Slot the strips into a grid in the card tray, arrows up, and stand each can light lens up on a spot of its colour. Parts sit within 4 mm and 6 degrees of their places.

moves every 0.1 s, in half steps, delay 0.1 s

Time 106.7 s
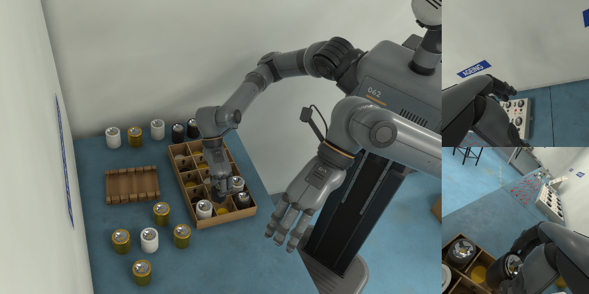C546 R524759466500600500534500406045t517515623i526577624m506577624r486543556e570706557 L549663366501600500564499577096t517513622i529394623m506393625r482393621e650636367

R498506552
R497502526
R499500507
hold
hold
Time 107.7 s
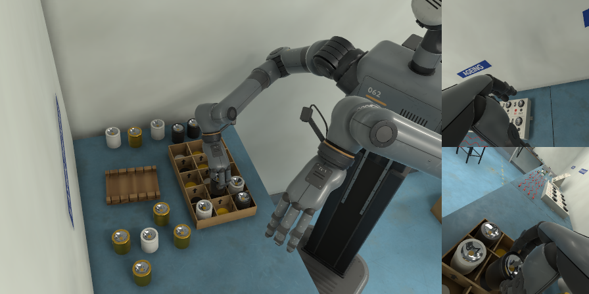C546 R524772475500600500534500406045t517515623i526577624m506577624r486543556e573708557 L549663366501600500564499577096t517513622i529394623m506393625r482393621e650636367

R502538501
R502516501
hold
R500500500
hold
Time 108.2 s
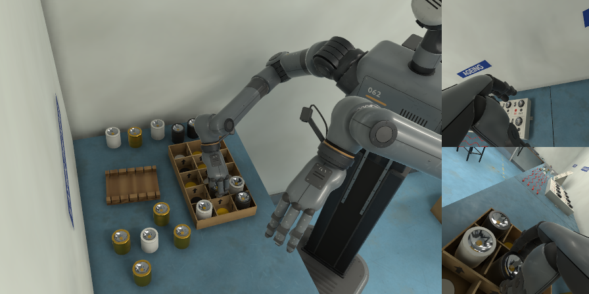C546 R524779475500600500534500406045t517515623i526577624m506577624r486543556e574710556 L549663366500600500564499577096t517513622i529394623m506393625r482393621e650636367

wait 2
Rt501511499i500495500m500495499
Rt499500500i500499500m500499500
Rt500499500i500501500m500501500
Rt500499500i500502500m500502500
Rt500499500i500502500m500502500
Rt500498500i500503500m500503500
Rt500493500i501507500m500507500r500499504
Rt500495500r500498506
Rr500497507
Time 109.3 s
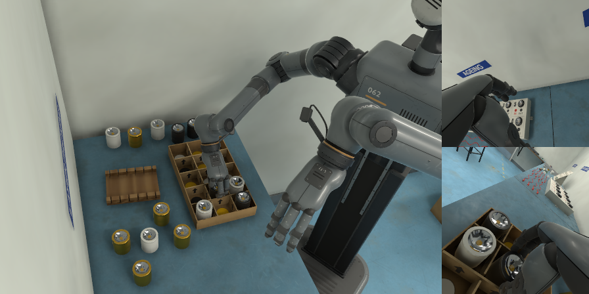C546 R524779475500600500534500406058t517509624i527583625m506583625r487542558e574710556 L549663366501600500564499577096t517513622i529394623m506393625r482393621e650636367

Rr500499506
R500490500r500500504
R500470500
R491452495r500500502
R474440485t500501500r500500501
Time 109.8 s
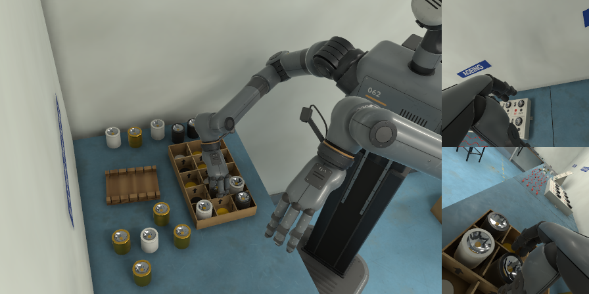C546 R523775475500600500534500406062t517507624i527586625m506586625r487540566e573708557 L549663366501600500564499577096t517513622i529394623m506393625r482393621e650636367

R449450470
R427476458
R416498452500498500500
R413508449500496500500
R413510449
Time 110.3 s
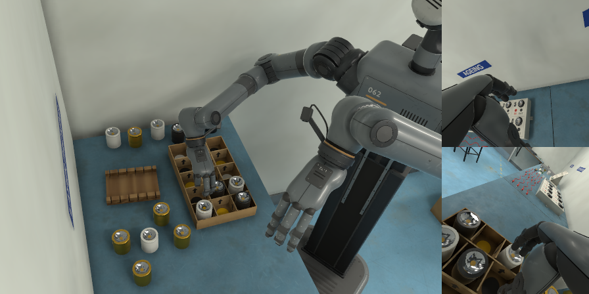C546 R506768465500600500535500406062t517508624i527586625m506586625r487540567e556710545 L549663366501600500564499577096t517513622i529394623m506393625r482393621e650636367

R414510450500498500500
R417510453
R422510454499498502500
R434508461
R453506473
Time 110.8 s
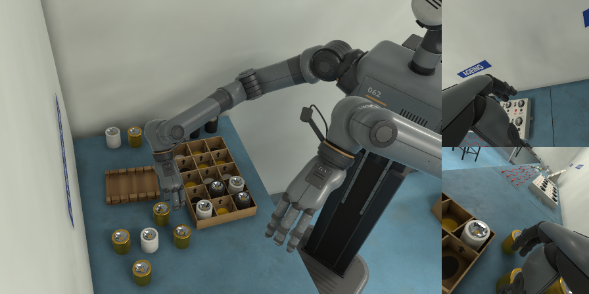C546 R485770453501600500537500407062t517508624i527586625m506586625r487540567e543710526 L549663366500600500564500577096t517513622i529394623m506393625r482393621e650636367

R471504485
hold
hold
hold
R500500500
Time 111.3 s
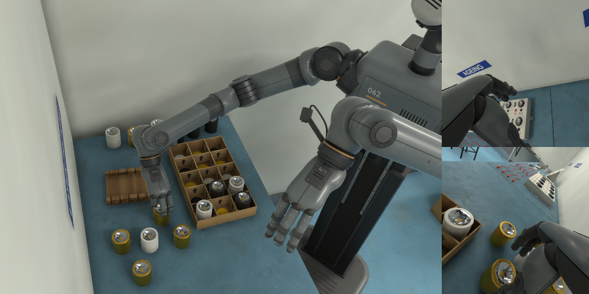C546 R478771449500600500537500407062t517508624i527586625m506586625r487540567e539708517 L549663366500600500564499577096t517513622i529394623m506393625r482393621e650636367

R500510500
R499528502
R499540502
R499540502
R500528500
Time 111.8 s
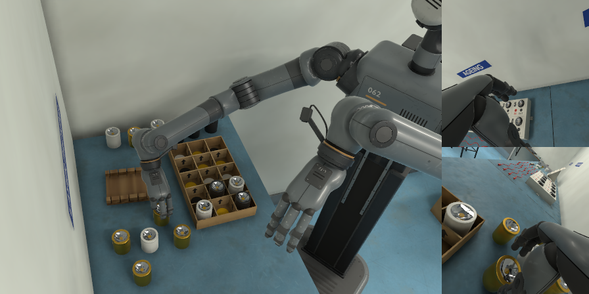C546 R478778450500600500537500407062t517508624i527586625m506586625r487540567e539710514 L549663366501600500564499577096t517513622i529394623m506393625r482393621e650636367

R501514498
hold
hold
hold
hold
Rt500503500i500497500m500497500
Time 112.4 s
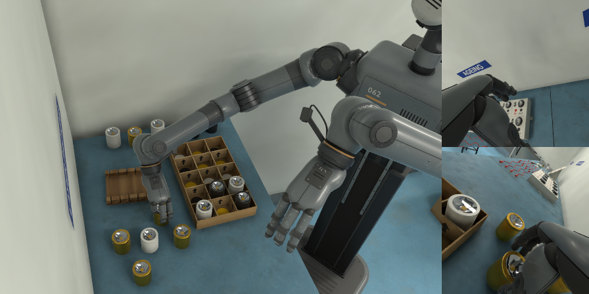C546 R478780450500600500537500407062t517508624i527586625m506586625r487540567e540710513 L549663366501600500564499577096t517513622i529394623m506393625r482393621e650636367

Rt500505500i500495500m500495500
Rt500505500m500495500
Rt500505500i500495500m500495500
Rt500504500i500495500m500495500
Rt500504500i500495500m500495500
Rt500499500i500495500m500501500
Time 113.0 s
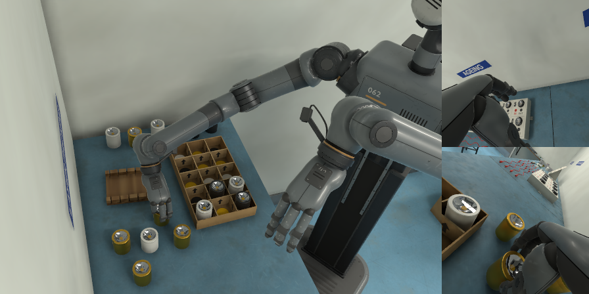C546 R478780450500600500537500407049t517514624i526579625m506580625r487540567e540710513 L549663366501600500564499577096t517513622i529394623m506393625r482393621e650636367

Rt500504500i500499500m500498500
Rt501512498i500496499m500495498r500500498
Rt501521497i499493499m500490498r500500497
R500496500i499491499
R500478500t501520497i499489499m500489498r500500497
R500456500r500500497
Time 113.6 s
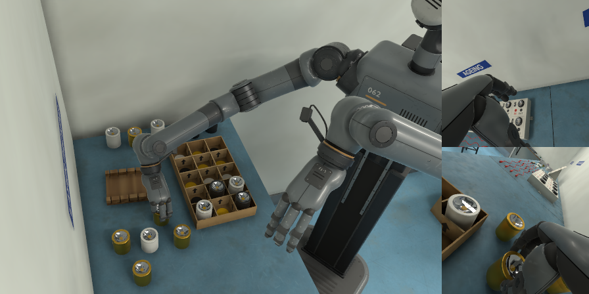C546 R478780450500600500537500407046t517516623i526578625m506578625r487540564e540710513 L549663366501600500564499577096t517513622i529394623m506393625r482393621e650636367

R500432500i499489498
R502412504r500500497
R513412523
R526428541
R542458563501502498500t502521496r500501498
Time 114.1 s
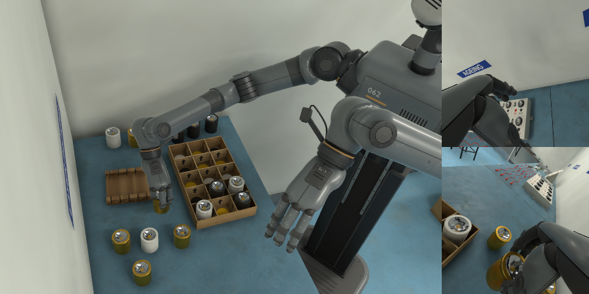C546 R480760453500600500537500407045t516515624i526576625m506577625r487540560e540706526 L549663366501600500564499577096t517513622i529394623m506393625r482393621e650636367

R551486581
R556506587498504499500
R556512587t503521496r500501498
R554514583501502498500
R549512574501502498500
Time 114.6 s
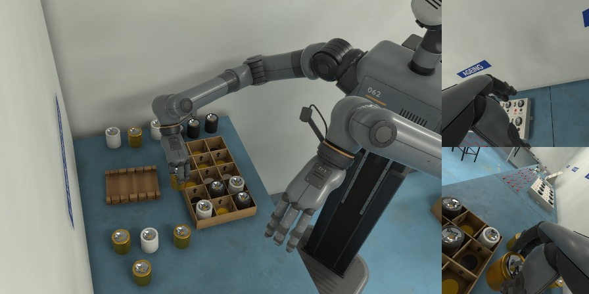C546 R494758474500600499534500406045t517515624i526577625m506577625r487542557e556705548 L549663366501600500564499577096t517513622i529394623m506393625r482393621e650636367

R538510558
R525508540
R512504520
hold
hold
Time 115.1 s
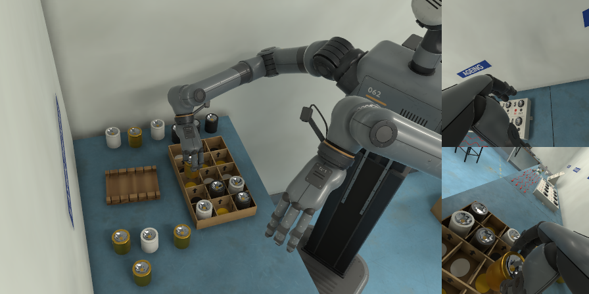C546 R501760486500600500534500406045t517515624i526577625m506577625r487542556e563704555 L549663366501600500564499577096t517513622i529394623m506393625r482393621e650636367

hold
R500524500
R500552503
R502570501
R500574500
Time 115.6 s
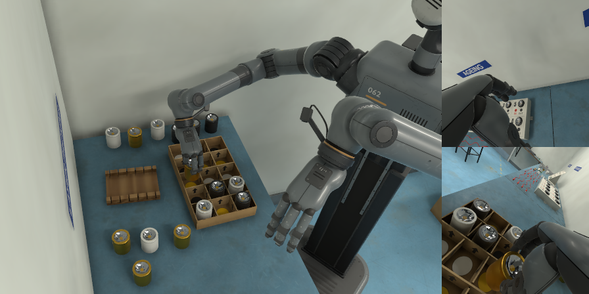C546 R501768486501600500534500406045t517515624i526577625m506577625r487542556e563707553 L549663366500600500564499577096t517513622i529394623m506393625r482393621e650636367

R498560499
R501538498
R503516500
R502504501
hold
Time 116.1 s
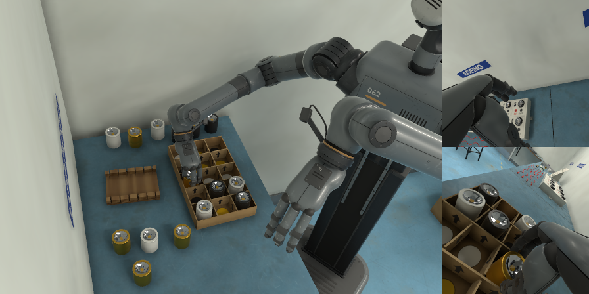C546 R501779486500600500534500406045t517515624i526577625m506577625r487542556e563710550 L549663366501600500564499577096t517513622i529394623m506393625r482393621e650636367

hold
Rt501515498i499492499m500492498r500501500
Rt500505500i500497500m500497500r500501500
Rt500499500i500501500m500501500r500499500
Rt500499500i500501500r500499500
Rt500499500i500502500m500502500
Rt500498500i500502500m500502500
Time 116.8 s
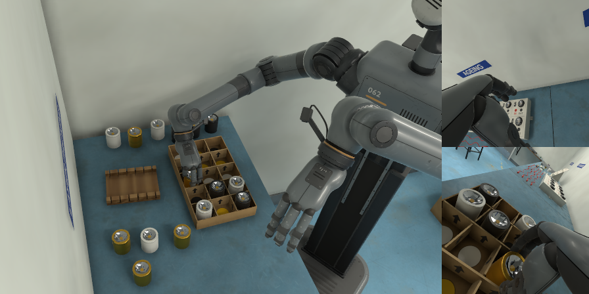C546 R501779486500600500534500406049t517513624i526579625m506579625r487542556e563710550 L549663366501600500564499577096t517513622i529394623m506393625r482393621e650636367

Rt500495500i501506500m500506500r500500502
Rt500494500i501507500m500507500r500499505
Rm500505500r500499507
Rt500498500i500502500r500498506
R500496500r500499505
R500478500
